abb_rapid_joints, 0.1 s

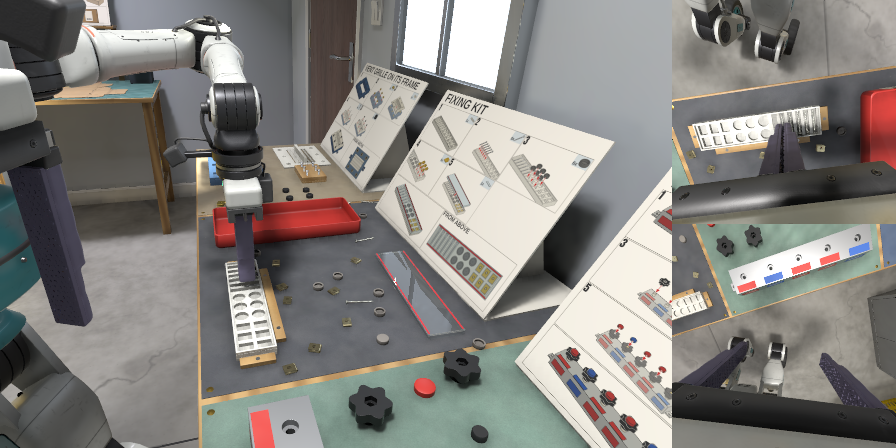R joints 111 43 -87 122 -67 97 -100, 341 -150 213, 0 0 -100, 0 -100 0, 128. L joints 95 66 -106 130 -96 80 -90, 340 260 33, 0 0 -100, -43 90 0, 2. Torso joints 294. Base. Camera 567 -304 412, -13 89 -44, 99 16 3
T_ROB_R: MoveAbsJ [111.4,43.4,-86.5,121.5,-67.0,96.9,-99.9], vmax, fine, tool0;
T_ROB_R: g_MoveTo 128.0;
T_ROB_L: MoveAbsJ [94.8,65.9,-105.6,129.8,-95.7,80.3,-90.4], vmax, fine, tool0;
T_ROB_L: g_MoveTo 2.4;
Set_torso [294.2];
Set_base [0.0,0.0,0.0];

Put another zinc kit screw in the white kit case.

T_ROB_L: MoveAbsJ [94.7,65.9,-105.6,129.7,-95.8,80.2,-90.3], vmax, fine, tool0;
T_ROB_L: g_MoveTo 0.4;
Set_base [-0.1,0.0,0.0];
